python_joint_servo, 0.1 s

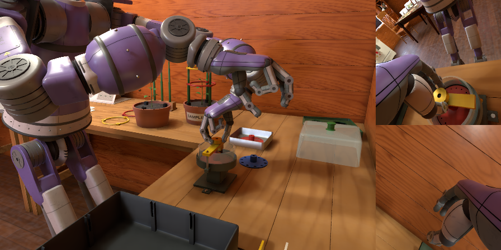R joints 77 29 -55 93 20 -59 46, 665 -73 303, 46 9 -89, 87 17 47, 40, tips 15 20 124, 24 74 125, 6 74 125, -10 40 66. L joints 95 24 -95 57 120 -90 -116, 483 112 142, 0 -1 -100, 83 56 -1, 23, tips 15 -28 124, 25 -66 125, 6 -66 125, -11 -43 56. Torso joints 489. Base. Camera 779 -630 434, -45 84 -30, 88 47 -1
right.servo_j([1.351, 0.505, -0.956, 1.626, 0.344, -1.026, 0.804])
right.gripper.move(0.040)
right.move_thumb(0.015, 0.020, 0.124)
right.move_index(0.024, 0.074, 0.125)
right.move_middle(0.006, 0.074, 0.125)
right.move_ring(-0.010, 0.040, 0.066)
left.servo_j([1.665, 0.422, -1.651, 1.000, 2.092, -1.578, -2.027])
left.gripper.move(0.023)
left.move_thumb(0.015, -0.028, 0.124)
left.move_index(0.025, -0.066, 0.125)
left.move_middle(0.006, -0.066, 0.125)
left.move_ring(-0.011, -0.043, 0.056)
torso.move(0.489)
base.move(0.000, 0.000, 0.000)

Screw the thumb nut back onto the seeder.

right.servo_j([1.353, 0.504, -0.956, 1.627, 0.345, -1.027, 0.803])
right.move_thumb(0.015, 0.019, 0.124)
left.servo_j([1.704, 0.284, -1.738, 0.869, 2.031, -1.747, -2.362])
left.gripper.move(0.008)
left.move_thumb(0.015, -0.038, 0.122)
left.move_index(0.023, -0.059, 0.124)
left.move_middle(0.006, -0.060, 0.123)
